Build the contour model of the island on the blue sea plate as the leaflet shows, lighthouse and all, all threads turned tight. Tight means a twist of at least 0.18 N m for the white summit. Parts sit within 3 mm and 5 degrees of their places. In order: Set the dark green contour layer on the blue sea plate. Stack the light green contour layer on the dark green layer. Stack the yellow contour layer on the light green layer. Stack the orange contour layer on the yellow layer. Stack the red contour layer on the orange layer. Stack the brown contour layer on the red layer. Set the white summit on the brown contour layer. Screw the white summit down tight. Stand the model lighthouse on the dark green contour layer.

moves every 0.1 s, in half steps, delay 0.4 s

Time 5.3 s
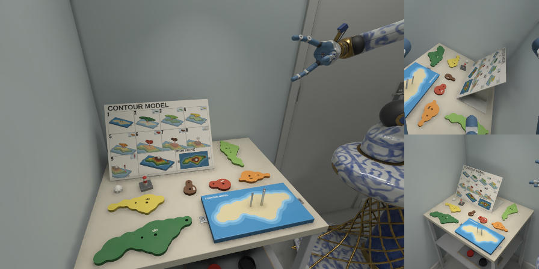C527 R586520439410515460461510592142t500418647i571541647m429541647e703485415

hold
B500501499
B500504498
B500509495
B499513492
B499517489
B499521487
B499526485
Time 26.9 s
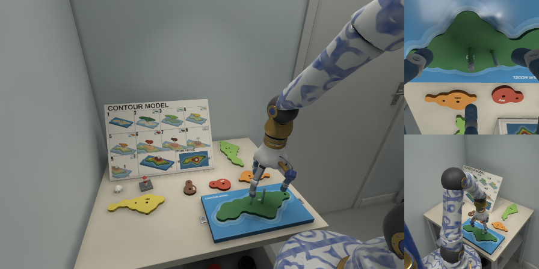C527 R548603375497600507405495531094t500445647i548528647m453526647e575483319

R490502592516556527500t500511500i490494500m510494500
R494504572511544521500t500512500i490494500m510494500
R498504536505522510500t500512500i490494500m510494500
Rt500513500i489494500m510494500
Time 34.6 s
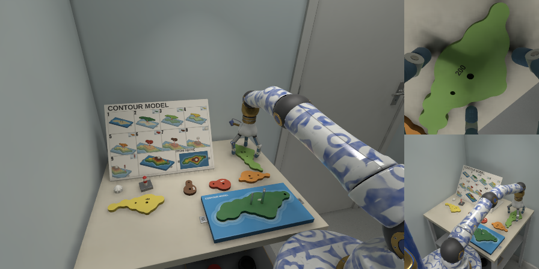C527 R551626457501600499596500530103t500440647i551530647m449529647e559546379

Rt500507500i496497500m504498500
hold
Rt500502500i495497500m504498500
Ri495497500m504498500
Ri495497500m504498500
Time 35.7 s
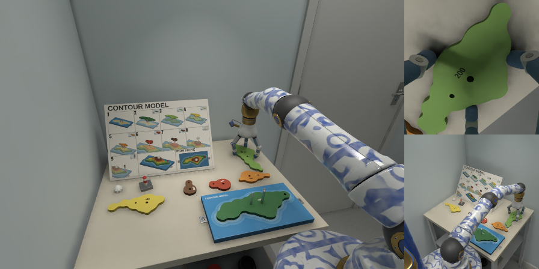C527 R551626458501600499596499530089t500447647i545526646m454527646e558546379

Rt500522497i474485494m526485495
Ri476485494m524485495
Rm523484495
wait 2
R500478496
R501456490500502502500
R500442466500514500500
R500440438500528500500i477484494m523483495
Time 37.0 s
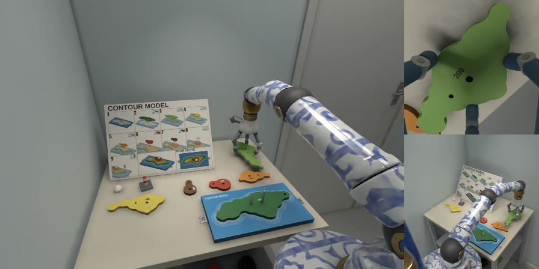C527 R551618453500600500597500523084t500448647i541524646m457526646e555531372

R502456398496566498500i478484494m522482495
R502468408496566498500
R501480416496566500500
R500488426498566500500e488470439
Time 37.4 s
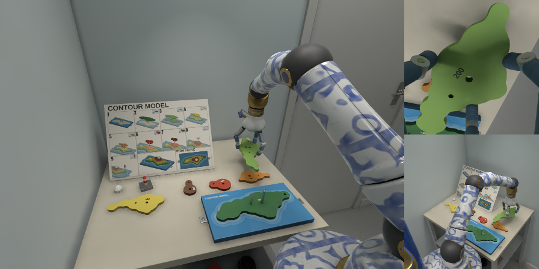C527 R551605431499600501599501485084t500448647i541524646m457526646e551508353

R500494430498566500500
R500498434498564498500
R501502442496558498500
R501506450496548500500t500521497i479483495m522482495
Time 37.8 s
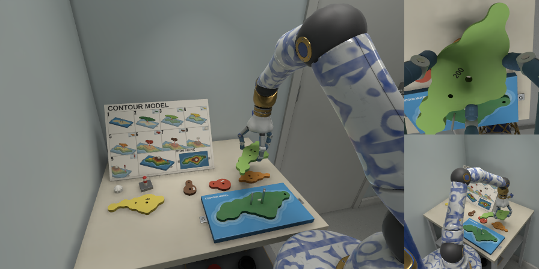C527 R551599412499600500580501441084t500447647i541524646m457525646e549497337

R500512464498534500500
R501514478500520500500
R501510490498508500500
R500504498498502500500
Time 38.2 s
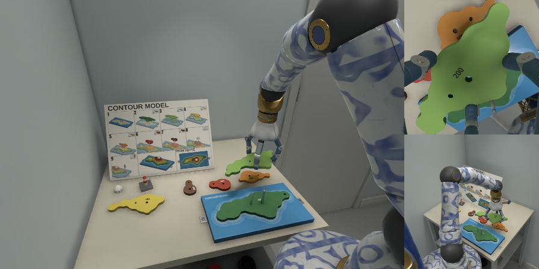C527 R551599398500600500546500411084t500447647i541524646m457525646e548493328

hold
hold
R499498482i480483494m521482495
R498500462
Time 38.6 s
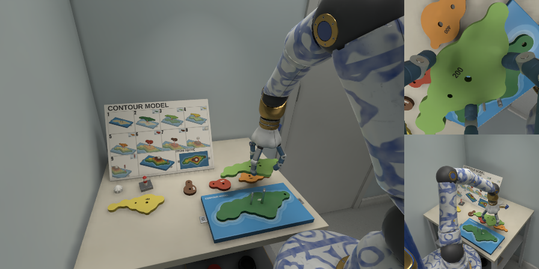C527 R551601394500600500534500406084t500447647i541523646m456524646e547493326

R498500440
R496500430
R494500426500500498500e527476446
R496502430e515484449
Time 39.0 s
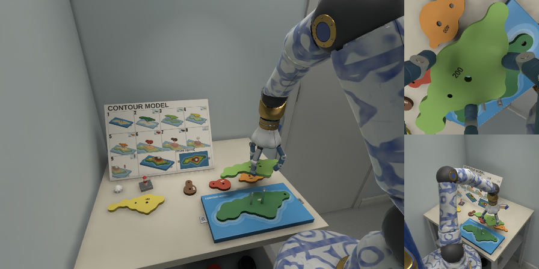C527 R550601392500600499534500406084t500447646i541523646m457524646e548492324

R497508450e502492464
R498512472e493500484
R499514488e484506495
R500514496i481483495m520482495e480508501
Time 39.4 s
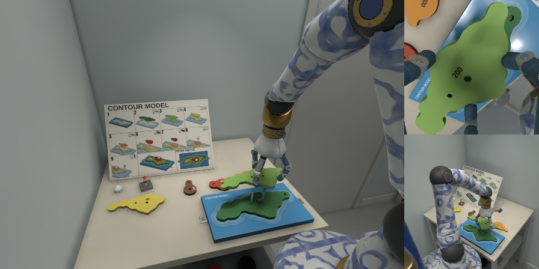C527 R549601377500600500534500406084t500446646i541522646m457524646e554487313

R500514500
R500514502
R500514500
R502512500
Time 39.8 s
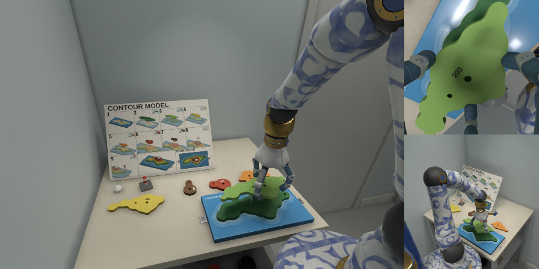C527 R549604372501600500534500406084t500446646i541522646m457524646e551488311

hold
hold
hold
R500504498
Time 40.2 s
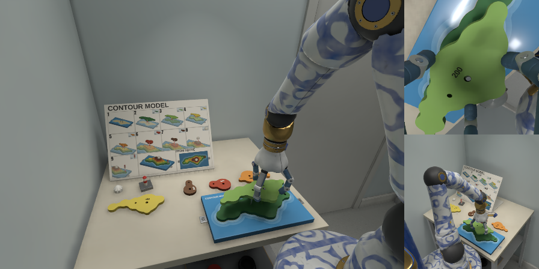C527 R549607372500600500534500406084t500446646i541522646m456523646e549489312

R502504498i483484495m519482496
hold
hold
hold
R502506498
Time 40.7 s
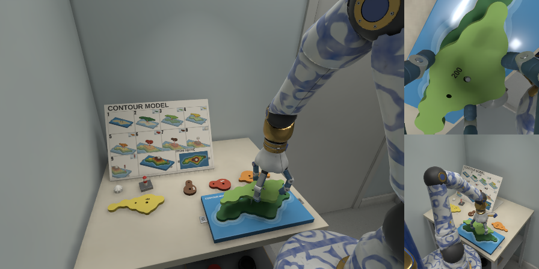C527 R549607372500600500534500406084t500446646i541522646m456523646e550488312

R500506500
R500506500i485484496
hold
hold
R500516500
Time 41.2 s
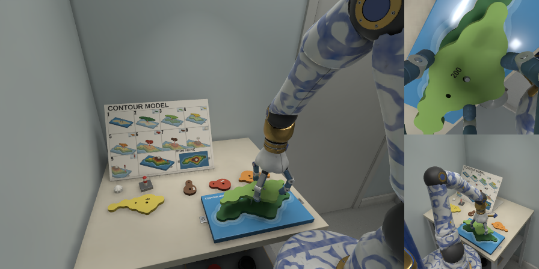C527 R549608371500600500534500406084t500445646i540521646m456522646e549489312

R500534500
R500546500
R502546500
R502536500
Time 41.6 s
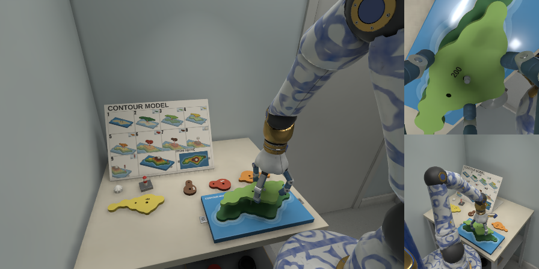C527 R549609371500600500534500406084t500445646i541521646m456522646e548489313

R500522500t500518498i487489497m514488497
R500510500t500506500i496496500m505496500
R500504500t500499500i501500500m499500500
Rt500499500i501501500m499501500
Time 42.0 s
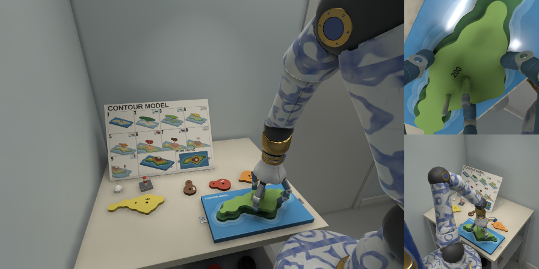C527 R549618371501600500534499406084t500445646i541521646m456522646e544493318

Rt500499500i502501500m498501500
Rt500498500i502501500m498501500
Rt500495500i507504501m493504501
Rt500493500i513509501m491507501
Rt500497500i515510501m494505500
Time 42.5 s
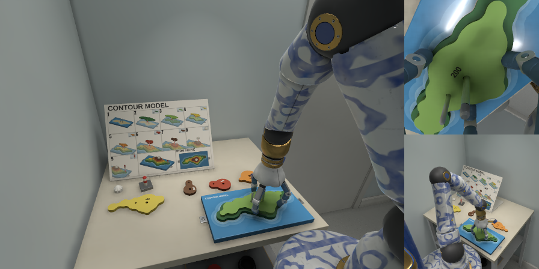C527 R549619371500600500534499406088t500442646i542522645m455523646e543494320

Rt500501500i515511500m498503499
Rt500503500i509508500m500501500
Ri499500500
Ri495497500m501500500
Rm501500500
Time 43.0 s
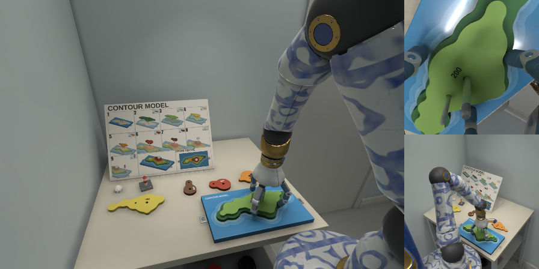C527 R549619371501600500534499406104t500436646i549527646m447529647e542494320

hold
hold
R500480500
R500456500
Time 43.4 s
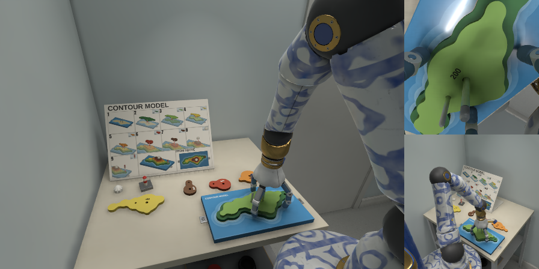C527 R549620371500600500534500406106t500439646i554531646m448530647e543494320

R494434500502500502500
R484424501504500504500t500501500i497498500m503499500
R460432500509496511500t500507500i492495500m507496500e547472449
R432450498517492517500t500511500i489493500m510494500e527482448
